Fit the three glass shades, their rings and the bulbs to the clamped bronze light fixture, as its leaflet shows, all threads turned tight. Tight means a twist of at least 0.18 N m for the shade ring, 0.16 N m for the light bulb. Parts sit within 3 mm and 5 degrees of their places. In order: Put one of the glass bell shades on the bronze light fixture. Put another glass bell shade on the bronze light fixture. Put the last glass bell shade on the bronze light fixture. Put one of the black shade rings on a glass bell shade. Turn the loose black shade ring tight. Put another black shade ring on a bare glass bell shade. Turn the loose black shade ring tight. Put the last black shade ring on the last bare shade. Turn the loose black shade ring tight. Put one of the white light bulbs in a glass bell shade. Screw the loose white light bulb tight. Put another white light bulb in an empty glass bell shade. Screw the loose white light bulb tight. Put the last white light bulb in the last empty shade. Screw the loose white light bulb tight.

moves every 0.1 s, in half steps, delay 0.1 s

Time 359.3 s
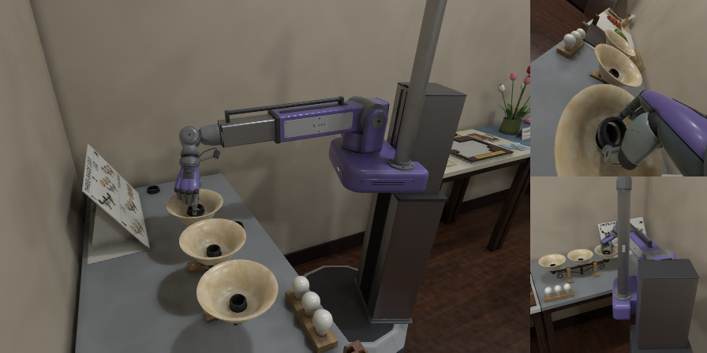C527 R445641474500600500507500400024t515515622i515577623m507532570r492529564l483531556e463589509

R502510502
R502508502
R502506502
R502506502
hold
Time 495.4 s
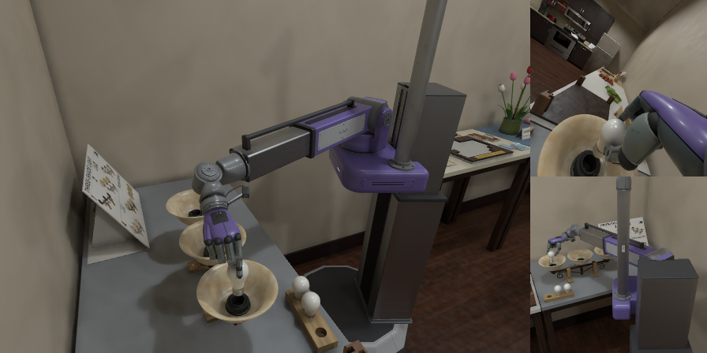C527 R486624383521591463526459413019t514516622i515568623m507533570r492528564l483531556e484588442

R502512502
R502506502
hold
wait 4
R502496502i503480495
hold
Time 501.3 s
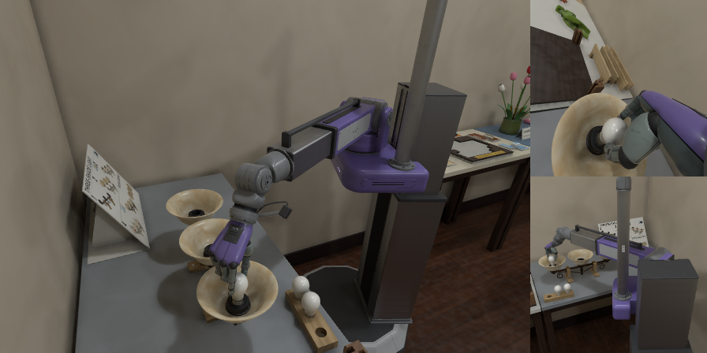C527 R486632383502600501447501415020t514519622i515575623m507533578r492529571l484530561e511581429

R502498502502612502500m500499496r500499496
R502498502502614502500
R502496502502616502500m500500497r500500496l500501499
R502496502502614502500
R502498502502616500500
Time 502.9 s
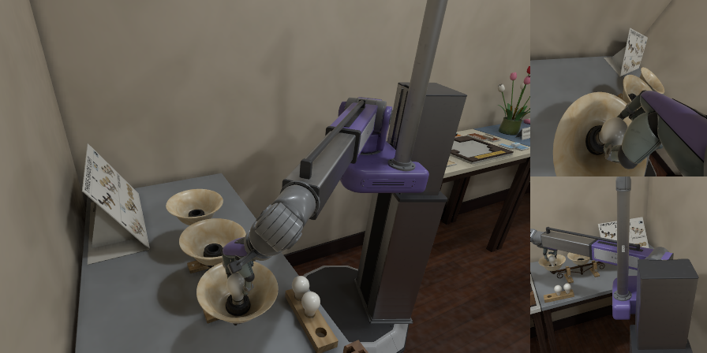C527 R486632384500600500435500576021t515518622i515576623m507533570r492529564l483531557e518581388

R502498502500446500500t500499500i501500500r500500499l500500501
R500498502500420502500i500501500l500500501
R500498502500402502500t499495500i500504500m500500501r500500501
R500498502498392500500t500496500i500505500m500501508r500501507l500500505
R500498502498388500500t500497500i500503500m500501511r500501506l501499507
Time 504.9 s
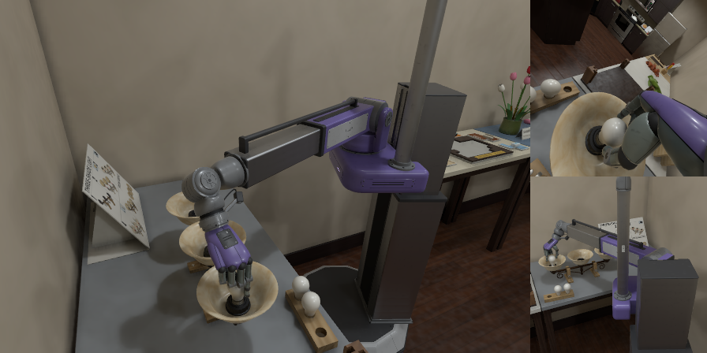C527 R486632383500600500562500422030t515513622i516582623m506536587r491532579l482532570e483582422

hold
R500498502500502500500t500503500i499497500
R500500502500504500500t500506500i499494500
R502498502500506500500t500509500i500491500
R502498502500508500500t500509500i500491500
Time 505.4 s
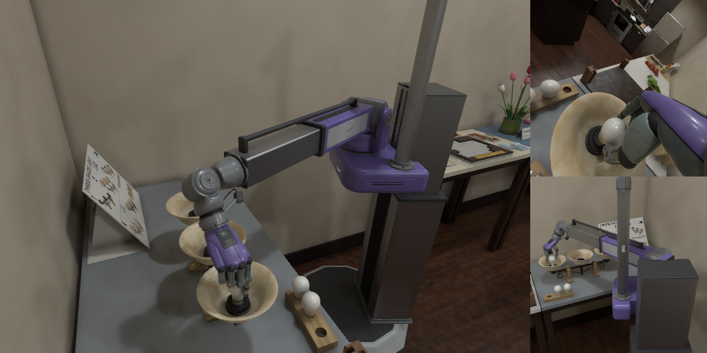C527 R486632383500600500561500421026t515516622i515578623m506536587r491532579l482532570e483582422

R502498502500516500500t500497500i500502500
R502498502500526500500t501505498i500496500m500500498r500499498l500500499
R502498500500552500500t502514496i501487499m500498496r500499496l501499496
R502498500500580500500t503520495i502481498
R502498502500600502500m500498496r500499496l502499496
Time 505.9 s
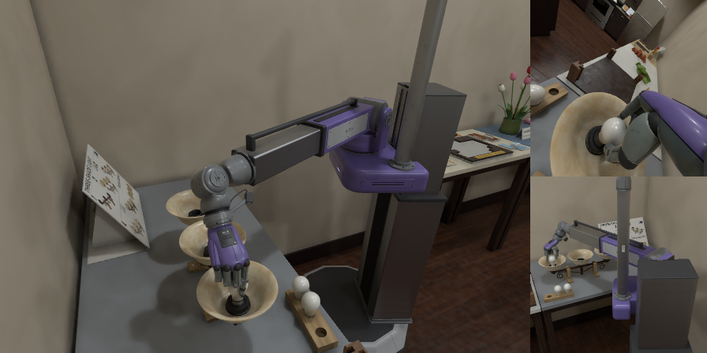C527 R486633383501600501537500407023t514518622i515575623m506535584r492531576l482532568e487582426

R502496502500610502500t503526493i502476495m501498496r500499496l501499496
R502496502500614502500i502476495m501498496r500499496
R502496502500614502500m500499496r500499496l501499496
R502496502499612504500t504525494m500499496r500499496l501500496
R502496502499614504500m500499496r500499496
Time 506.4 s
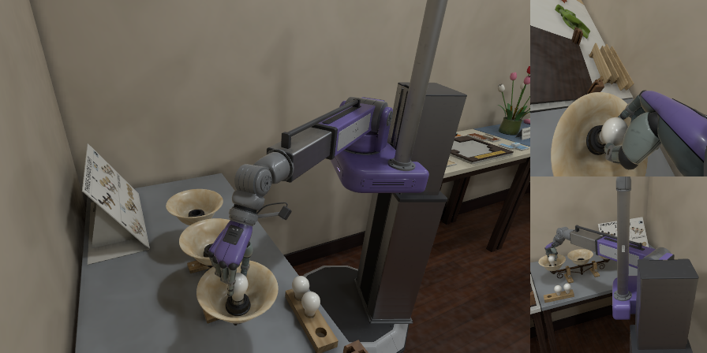C527 R486633383501600501447501415020t514518622i514574623m507533579r492530571l484530562e509582430

R502496502502614502500m500499496r500499496l500500498
R502496500502614502500t504525493m500499496r500499496l500500498
R502496500502614502500
R502496502502616502500m500500497r500500496l500501498
R500496502502616502500
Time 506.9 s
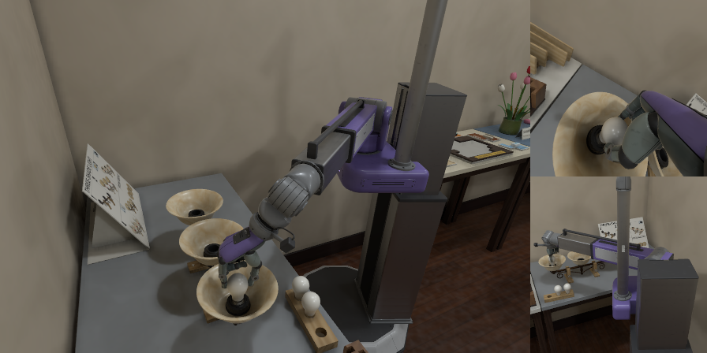C527 R486633384501600499400501497019t515519622i514575623m507531573r492528567l483530558e524582414

R500496502502612502500
R502496500504604501500m500501498r500501497
R500496502504588499500
R500496502502556498500
R500494502502522500500
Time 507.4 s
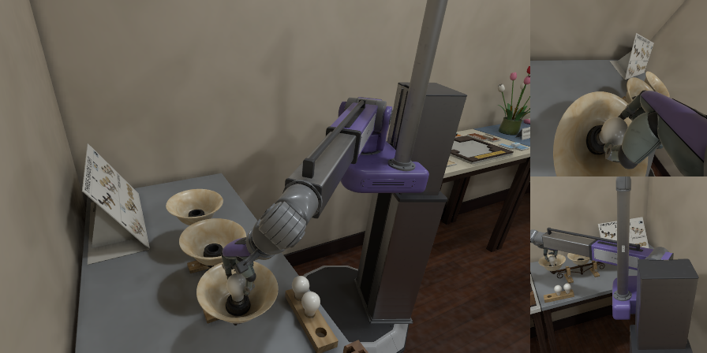C527 R486633384500600499433500574020t515519622i514575623m507533570r492529564l483531556e519582390

hold
hold
R500496502500498500500t502519496i502482498r500500499
R500496502500494500500t501506499i501494500r500500499
R502496502500486500500t500499500i500501500r499500500
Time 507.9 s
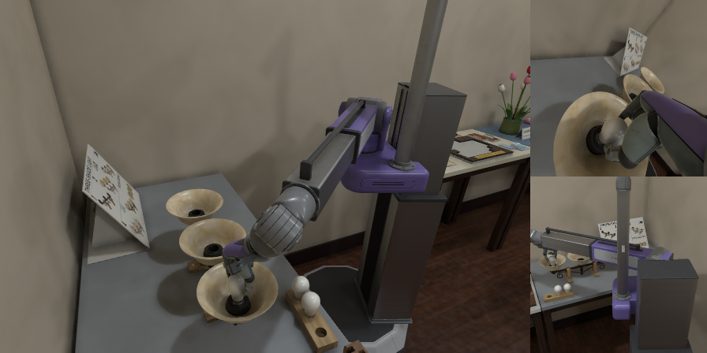C527 R486633384500600500435500576020t514519622i514575623m507533570r492529564l483531556e518582388

R500496502500474500500r499500500
R500496502500446500500r500500499
R500498502500420500500t499500500i501500500r500500499
R502498502500402500500t499498500i500503500m500500501r500500501l500500501
R502498502498392500500t500495500i501506500m500500503r500500503l500499504
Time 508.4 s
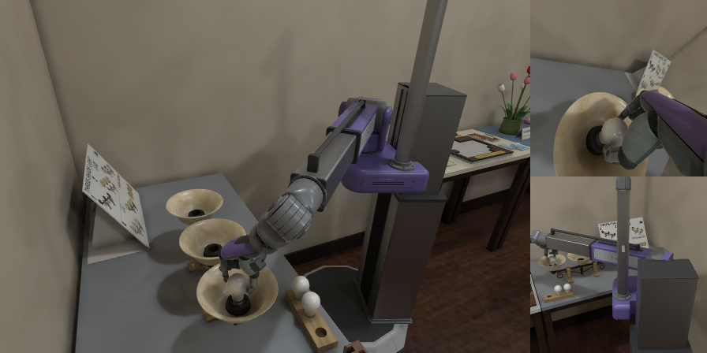C527 R486633383501600501409500542024t515516622i514578623m507533570r492529564l483531556e522582396

R502498502498388500500i500505500m500501511r500499506l500499507
R502498502498384502500t500498500i500502500m500502511r499501509l500500506
R502498502498384502500m499502511l500501509
R502498502496386499500t500501500i500499500m499502507r499502505
R502498502496386499500m500501503r500501503l500502507
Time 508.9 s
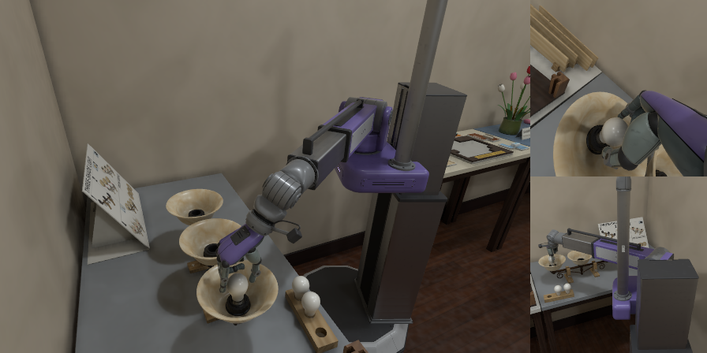C527 R486633383500600502414501448031t514512622i515582623m507534583r491530574l483531565e522582420

R500498502496386499500m500501502r500501503l500501504
R500496502496386499500m500501502
R500496502498386498500
R500496502498386498500l500501501
R500498502498386498500
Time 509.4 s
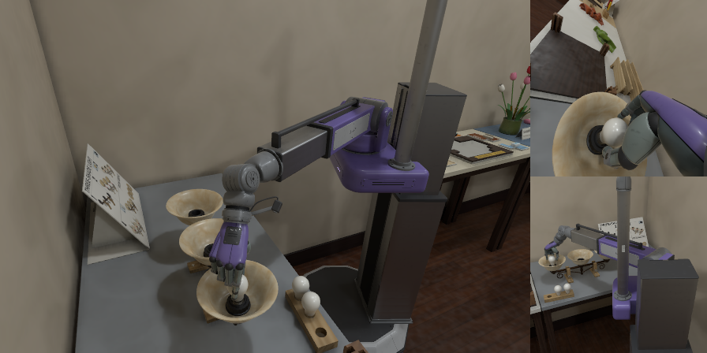C527 R486633383499600501495501400030t515513622i515582623m506536586r491531578l482532570e503582431

R500498502499394496500
R502496502499410496500l500500501
R500496502499444496500
hold
R502498502500496498500
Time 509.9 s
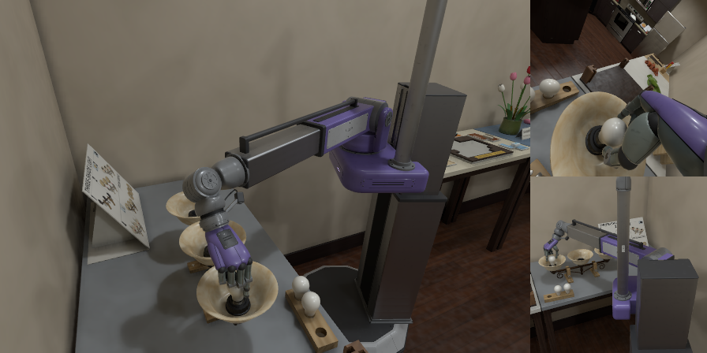C527 R486633383500600500562500421030t515513622i515582623m506536586r491531578l482532570e484582422

hold
hold
R502498502500502500500t500503500i500497500
R502498502500504500500t500507500i500494500
R502498502500506500500t500510500i500491500
R502498502500508500500t500509500i500490500
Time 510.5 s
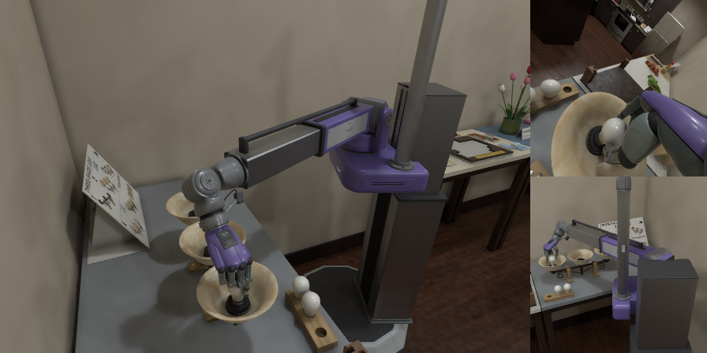C527 R486633383500600500561500421025t515517622i515578623m506536586r491531578l482532570e483582422

R502498500500516500500t501501499i501497500r500500499
R502498500500526500500t502509497i502490499m500499497r500499496l501500497
R502498502500552500500t503518495i502482497m500498496l502499496
R502498502500580500500t503520495i502482497m500498496r500499496
R502498502500600502500t503523494i502479496m500498496r500499496l502500496
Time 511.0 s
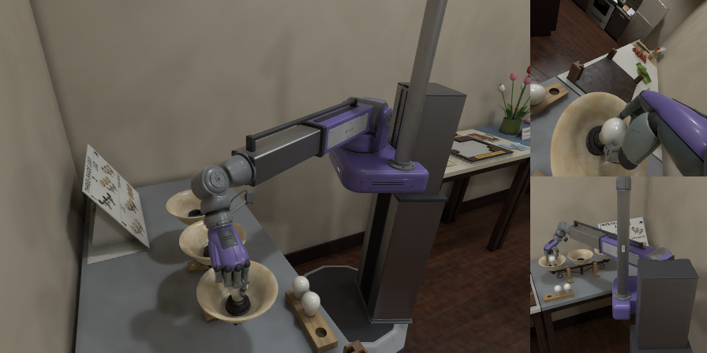C527 R486633383500600501537500407022t514518622i516574623m506534584r491530575l482532567e487582426

R502496502500610502500i502479496m500498496r500499496l501499496
R502496502500614502500m500499496r500499496l501499496
R502496502500614502500m500499496r500499496l501499496
R502496502500614502500t504522495m500499496r500499496l501500496
R502496502499612504500m500499496r500499496
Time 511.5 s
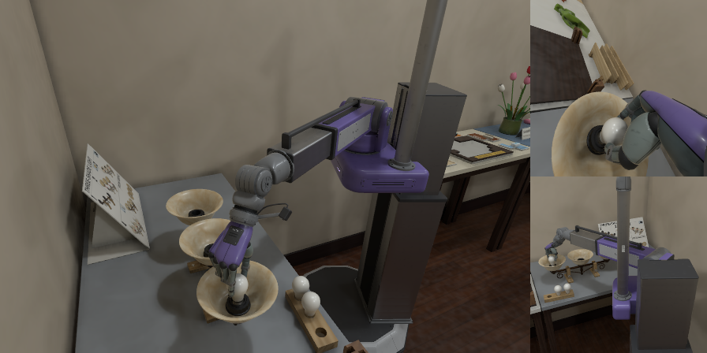C527 R486633383501600501446501416020t514518622i516575623m507532578r492529571l484530561e509582430

R502496502501612504500m500499496r500499496l500500498
R502496502502614502500m500500496r500500496l500500498
R502496502502614502500
R502496502502614502500
R502496502502614502500i502478496m500501498r500500497l500501500
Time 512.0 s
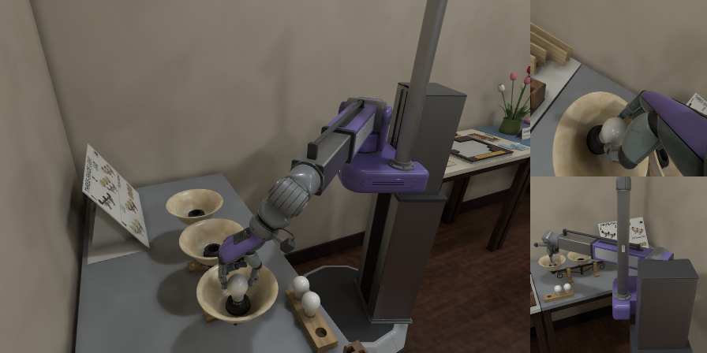C527 R486633384501600499400501497019t515519622i516575623m507532572r492528566l483530557e524582414

R502496502502614500500
R502496502502604500500
R502496502504588499500
R502496502502554498500
R500496502502524498500
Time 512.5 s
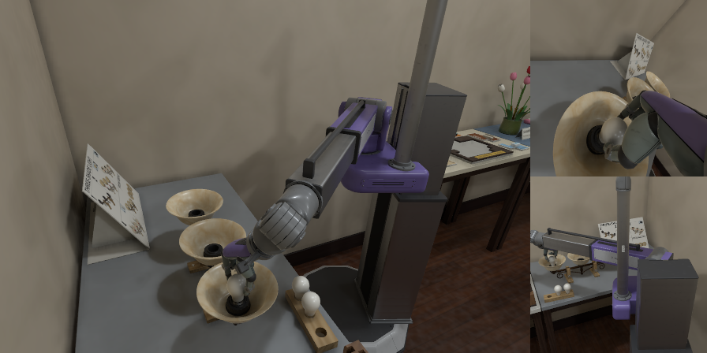C527 R486633384500600499433500574020t516519622i516575623m507533570r492528565l483531556e520582391

hold
hold
R502496502500496500500t502516496i501483497
R502496502500494500500t500506499i500494500r500500499
R502496502500486500500t500499500i500501500r499500500
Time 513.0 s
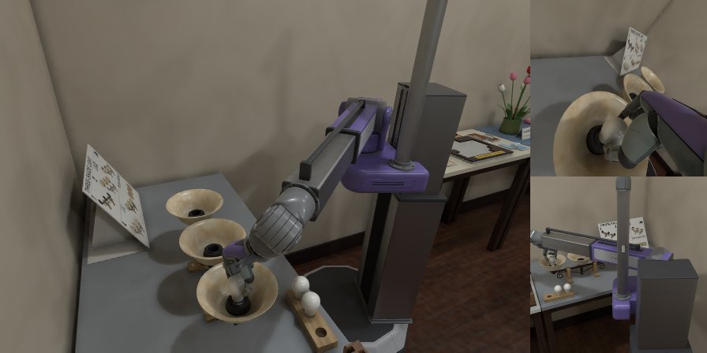C527 R486633384500600500435500576020t516518622i515575623m507533570r492528565l483531556e518582388

R502496500500474500500r499500500
R502496502500446500500i501500500r500500499
R500498502500420502500t499499500i501500500r501500500
R500498502498400502500t499497500i500502500
R500498502498390500500t499495500i500504500m500500505r500500503l500499504
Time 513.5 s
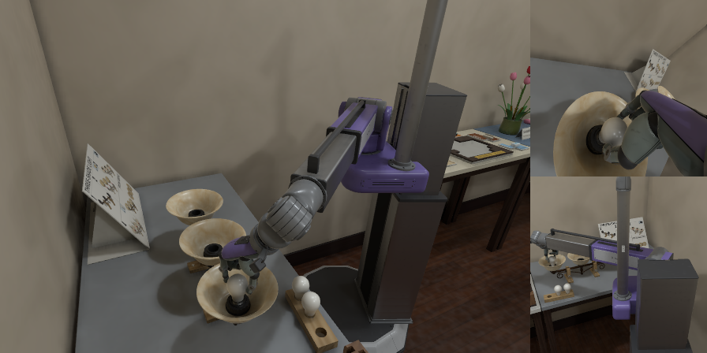C527 R486633384500600501410500543024t516516622i516578623m507533570r492528565l483531557e523582396

R502498502498386500500t500497500i500505500m500502509r499501506l500500504
R502498502498384502500i500502500m500502509l500500509
R502498502498386502500m500503509r499503506l500500505
R502496502498386500500m500502507r500502505l499501508
R500496502498388500500m500501503r500502504
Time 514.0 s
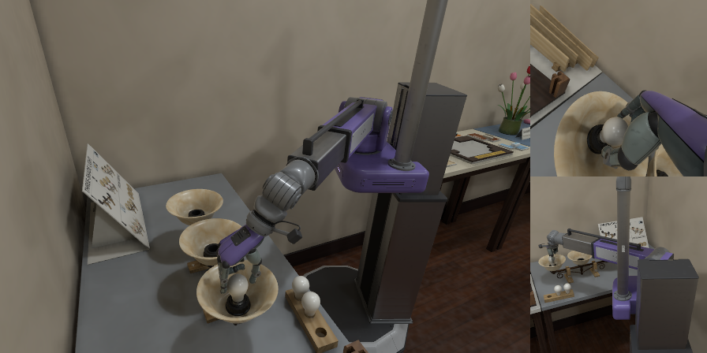C527 R486633383500600502414501448030t515513622i515582623m507535582r491530573l483531564e522582420

R498496502496386499500m500501503r500501503l500501505
R498498502496386499500r500500502
R500498502496384497500l500501502
R500498502496386497500m500500502r500500501
R500496502498386498500l500501501
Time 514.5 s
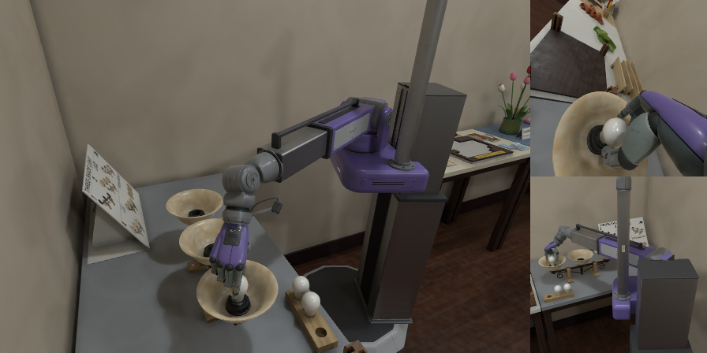C527 R486633383499600501496501400031t515513622i515581623m507536586r492531578l482532570e503582431

R500496502498396498500
R502496502499412496500
R500498502501444496500
hold
R502496502500496498500
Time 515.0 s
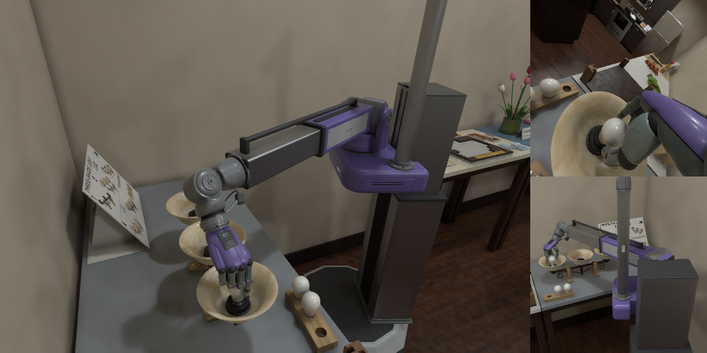C527 R486633383499600500562500421031t515513622i515581623m507536587r491532578l482532570e484582422

hold
hold
R500498502500502500500t500503500i500496500
R502498502500504500500t500507500i500493500
R502498502500506500500t500510500i500490500
R502498502500508500500t500510500i500495500
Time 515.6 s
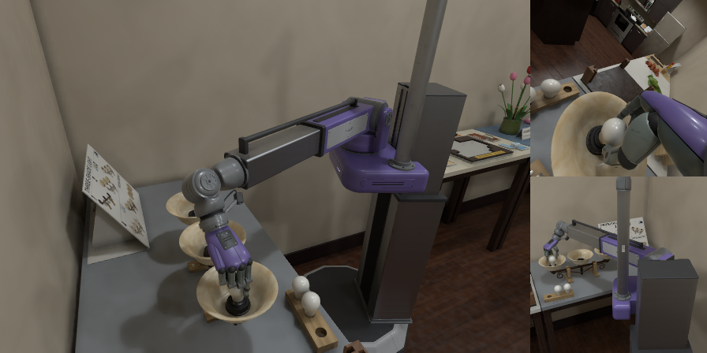C527 R486633383500600500561500421027t515515622i515578623m507536587r491532578l482532570e483582422

R502498502500514500500t500500499
R502498500500526500500t501508498i501488499m500499497r500499497l501499498
R502500500500554500500t502516496i502480497m500498496r500499496l502499496
R500498502500580500500t502520495i502479496m500498496r500499496
R499498504500598502500t502524494i502477495m500498496r500499496l502499496
